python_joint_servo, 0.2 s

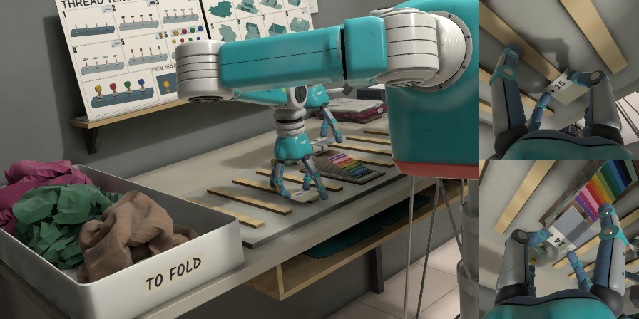R joints 83 33 -74 96 86 -88 0, 438 -67 97, 0 -1 -100, 20 98 -1, 42, tips 0 -27 123, 75 0 122, 0 28 123, -75 0 122. L joints 83 45 -90 116 -99 72 -13, 373 127 34, 0 -1 -100, -21 -98 1, 42, tips 0 26 123, 75 0 122, 0 -29 123, -80 0 120. Torso joints 413. Base. Camera -318 1101 456, 63 -73 -27, -77 -62 -13
right.servo_j([1.454, 0.579, -1.293, 1.676, 1.504, -1.534, 0.007])
right.gripper.move(0.042)
right.move_thumb(0.000, -0.027, 0.123)
right.move_index(0.075, 0.000, 0.122)
right.move_middle(0.000, 0.028, 0.123)
right.move_ring(-0.075, 0.000, 0.122)
left.servo_j([1.456, 0.781, -1.578, 2.019, -1.720, 1.252, -0.229])
left.gripper.move(0.042)
left.move_thumb(0.000, 0.026, 0.123)
left.move_index(0.075, 0.000, 0.122)
left.move_middle(0.000, -0.029, 0.123)
left.move_ring(-0.080, 0.000, 0.120)
torso.move(0.413)
base.move(0.000, 0.000, 0.000)

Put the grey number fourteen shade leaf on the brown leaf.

right.servo_j([1.449, 0.575, -1.297, 1.674, 1.498, -1.527, 0.006])
right.gripper.move(0.027)
right.move_thumb(0.000, -0.014, 0.118)
right.move_middle(0.000, 0.007, 0.115)
left.servo_j([1.453, 0.780, -1.580, 2.017, -1.722, 1.250, -0.230])
left.gripper.move(0.027)
left.move_thumb(0.000, 0.013, 0.118)
left.move_index(0.076, 0.000, 0.122)
left.move_middle(0.000, -0.008, 0.115)
left.move_ring(-0.079, 0.000, 0.121)
